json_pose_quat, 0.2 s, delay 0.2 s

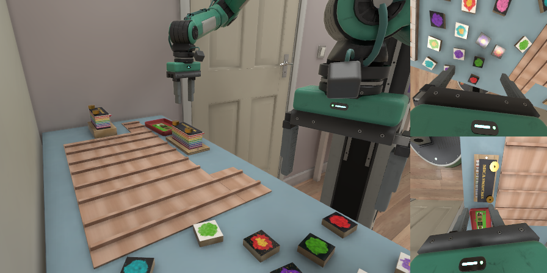R 286 -475 143, 1 -1 -100, 100 0 1, 47. L 496 66 138, 0 0 -100, 0 -100 0, 110. Base. Camera 816 144 304, -67 -66 -34, -70 71 0
{"right": {"position": [0.286, -0.475, 0.143], "rotation": [0.006, 0.708, 0.706, -0.001], "gripper": 0.047}, "left": {"position": [0.496, 0.066, 0.138], "rotation": [0.001, -1.000, 0.000, 0.001], "gripper": 0.110}, "base": [0.000, 0.000, 0.000]}

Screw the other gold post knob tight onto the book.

{"right": {"position": [0.265, -0.471, 0.158], "rotation": [0.005, 0.708, 0.706, -0.002]}, "left": {"rotation": [0.000, -1.000, 0.000, 0.001]}}
